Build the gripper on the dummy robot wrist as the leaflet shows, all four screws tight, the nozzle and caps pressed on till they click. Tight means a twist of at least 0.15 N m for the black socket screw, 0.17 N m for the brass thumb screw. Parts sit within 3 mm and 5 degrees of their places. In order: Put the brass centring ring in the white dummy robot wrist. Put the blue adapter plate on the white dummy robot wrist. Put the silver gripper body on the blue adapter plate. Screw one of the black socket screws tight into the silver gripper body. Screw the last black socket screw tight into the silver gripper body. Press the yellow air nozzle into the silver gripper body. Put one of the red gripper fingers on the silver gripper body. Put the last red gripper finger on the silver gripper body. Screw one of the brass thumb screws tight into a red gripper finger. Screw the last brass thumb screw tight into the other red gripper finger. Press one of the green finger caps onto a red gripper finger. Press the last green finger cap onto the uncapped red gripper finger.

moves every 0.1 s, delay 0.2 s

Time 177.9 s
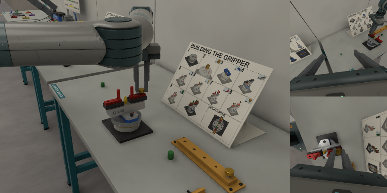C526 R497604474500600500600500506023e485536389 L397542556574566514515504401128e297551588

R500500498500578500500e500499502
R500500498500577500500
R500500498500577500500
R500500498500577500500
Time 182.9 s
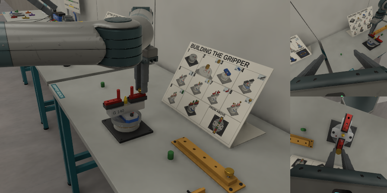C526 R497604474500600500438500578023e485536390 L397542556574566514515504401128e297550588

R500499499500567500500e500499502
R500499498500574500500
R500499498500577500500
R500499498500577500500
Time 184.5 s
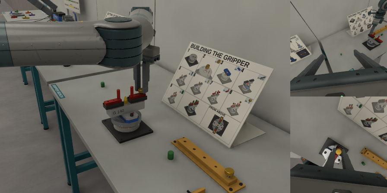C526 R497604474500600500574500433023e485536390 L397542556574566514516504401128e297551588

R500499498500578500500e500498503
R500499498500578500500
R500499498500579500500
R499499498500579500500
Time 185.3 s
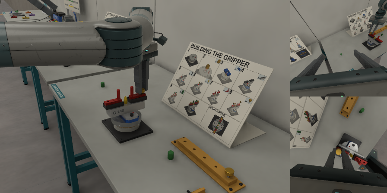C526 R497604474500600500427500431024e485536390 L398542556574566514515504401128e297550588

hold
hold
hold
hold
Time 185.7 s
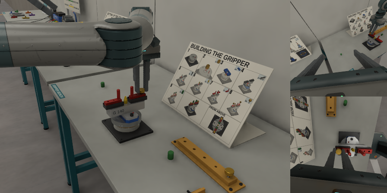C526 R497604474500600500409500459023e485537390 L398542556574566514515504401128e297550588

hold
hold
R500499498
hold
hold
R500499498500502500514
R500499498500502500506
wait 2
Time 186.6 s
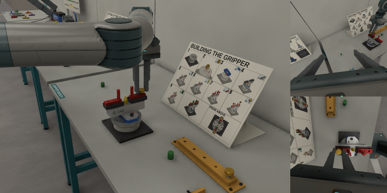C526 R497604474500600500408500460038e485537390 L397542556574566514516504401128e297550588

hold
hold
R499499498500500500471
hold
hold
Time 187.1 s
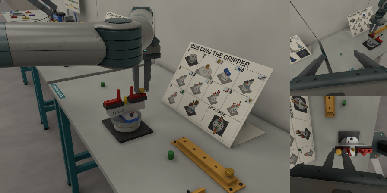C526 R497604474500600500408500462029e485537390 L398542556574566514515504401128e297550588

hold
R500499499501507500500
R500499499501519500500
R500499499500525500500
R500499499500521500500
hold
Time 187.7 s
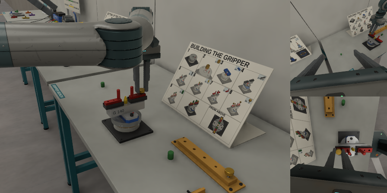C526 R497604474500600500406500466023e485537389 L398542556574566514515504401128e297550588

hold
hold
hold
R500500499500501500515
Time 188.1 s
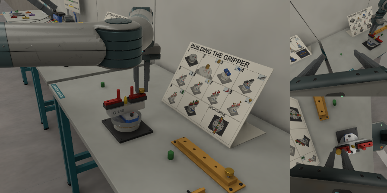C526 R497604474500600500401500483023e485537390 L397542556574566514515504401128e297550588

R500500499500501500506
hold
R499499498
hold
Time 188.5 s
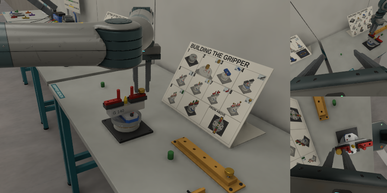C526 R497604474500600500401500484029e485537390 L398542556574566514515504401128e297550588

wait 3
R499494499
R500486498
R504472493501498500500
R511460484500494500519
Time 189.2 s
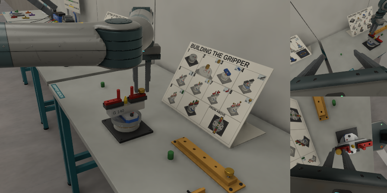C526 R497604474500600500401500484029e485537390 L398542556574566514515504401128e297550588

R523462468500480500500
R534471453500466500500
R541483444500452500500
R543492442500444500500
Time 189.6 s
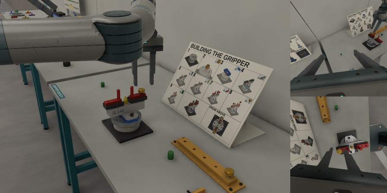C526 R499594471500600500402500478048e485532386 L397542556574566514515504401128e297550588

R542497443500440500500e498499462
R541500445500440500500e497499465
R540502446500440499500
R540504447500440499500
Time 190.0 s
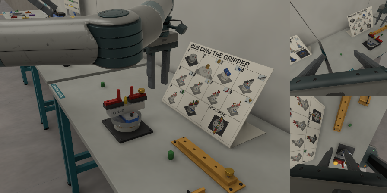C526 R513590454500600500428500430048e485531373 L398542556574566514515504401128e297551588

R540507447500440499500
R540509447500440499500
R539512448500441499500
R539514448500441499500
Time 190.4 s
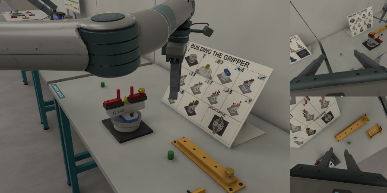C526 R525592437500600500485500401048e484531363 L398542556574566514515504401128e297550588

R538516448500441499500
R537517449500441499500
R537518450500442499500
R536521452500442499500
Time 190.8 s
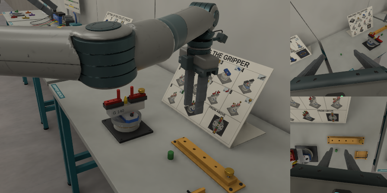C526 R538596421500600500547500412048e482533356 L398542556574566514515504401128e297550588

R535523453500443499500
R534527454499447499500
R533533456499454499500
R527535463499465499500
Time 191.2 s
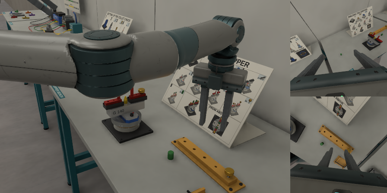C526 R549602406500600501590501456048e482536354 L398542556574566514515504401128e297550588

R518532475500478499500
R510523486
hold
R501505497
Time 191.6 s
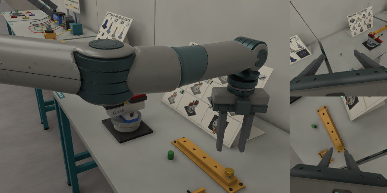C526 R559613394499600500600501497048e482541356 L398542556574566514516504401128e297550588

R499501499
hold
hold
hold
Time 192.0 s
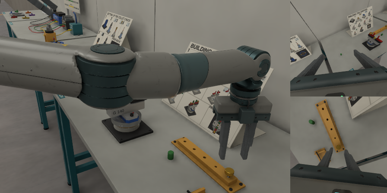C526 R560616392500600500600500500048e482543356 L398542556574566514515504401128e297550588

hold
hold
R498498501
hold
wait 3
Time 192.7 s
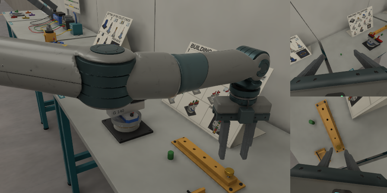C526 R560616393500600500600500500048e482543356 L398542556574566514515504401128e297550588

R499503499500499500500
R499508499500499500494
R499518499
R499525500
R499530500
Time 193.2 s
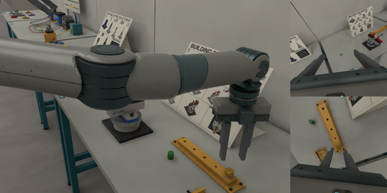C526 R560618393500600500600500501042e482543356 L398542556574566514515504401128e297550588

R499530500
R499524499
R499517499
R499509499500500500500
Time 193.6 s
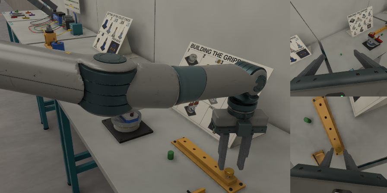C526 R560627393500600500600500501042e482547358 L398542556574566514515504401128e297550588

hold
hold
R499499500500500500460
R499499500500500500460
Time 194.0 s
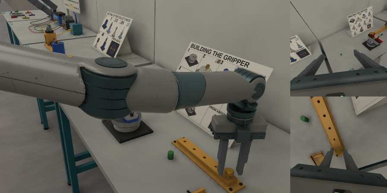C526 R560630392500600500600500501042e482549359 L398542556574566514515504401128e297550588

R499499500500500500460
hold
hold
hold
R498494500
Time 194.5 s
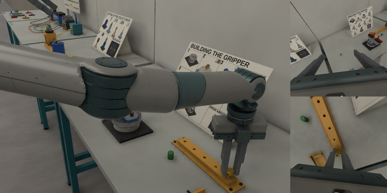C526 R560630393500600500600500501023e482550360 L398542556574566514515504401128e297550588

R498486500
R497469500
R495453502500497500500
R485439509500489500500
R475433516500478500500
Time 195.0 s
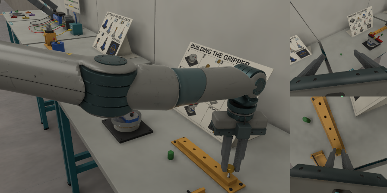C526 R560626393500600500600500501023e482548359 L398542556574566514515504401128e297550588

R465434523500464500500e496468478
R460438525500453501500e495470483
R456444528500446501500
R453450531500443501500
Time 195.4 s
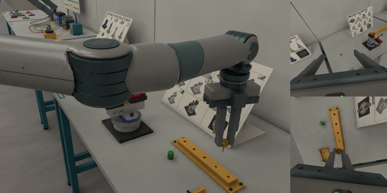C526 R553606398501600500597499526023e481539351 L398542556574566514515504401128e297550588

R449458534500442501500
R446465536500441501500
R442473538500440501500
R440479539500440501500
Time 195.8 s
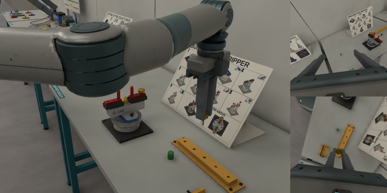C526 R539591408501600500565499576023e479531346 L398542556574566514515504401128e297551588

R439486541500440501500
R439491541500441501500e504494513
R438495542500441501500
R438498542500441501500
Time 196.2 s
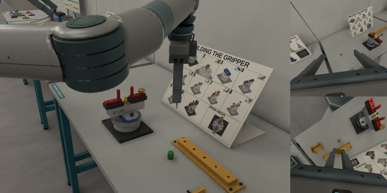C526 R521585420501600500506500600023e479529345 L398542556574566514515504401128e297551588

R437500542500440501500
R438501542500440501500
R438502542500440501500
R439504542500441501500
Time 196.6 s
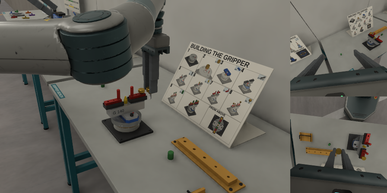C526 R502584433501600500445501584023e481528350 L398542556574566514516504401128e297551588

R438506542500442501500e508501541
R438509541500446501500
R442517538500455501500
R450525532500467500500
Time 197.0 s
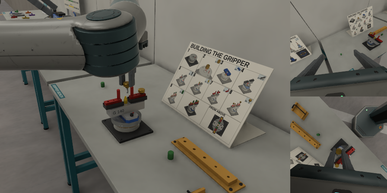C526 R483585447500600500406501534023e483529361 L398542556574566514516504401128e297551588

R465528522501480500500
R480525512501490500500
R491517504
hold
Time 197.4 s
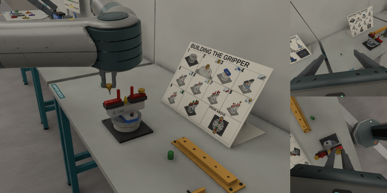C526 R468593457501600500400501499023e485532373 L397543556574566514516504401128e297551588

hold
hold
hold
hold
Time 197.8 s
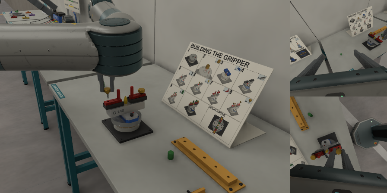C526 R467596457500600500400500497023e485534375 L398542556574566514515504401128e297551588

hold
R500499498
R501500497
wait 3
R499499499
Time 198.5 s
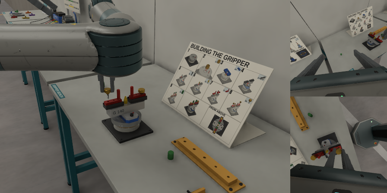C526 R467596457500600500400500497023e485535374 L398542556574566514515504401128e297551588

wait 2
R499502499
R499505499
R500509499500499501500
R500510499
R500510499
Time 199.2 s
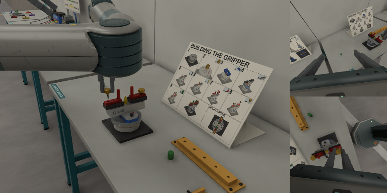C526 R467597457500600500400500497023e485535374 L398542556574566514515504401128e297551588

R500510499500500500500
R499511499
R499511499
hold
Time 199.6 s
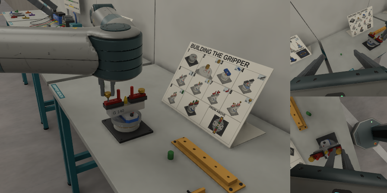C526 R467600457499600500400499496023e485537374 L398542556574566514515504401128e297551588

hold
hold
hold
R499500499500523500500
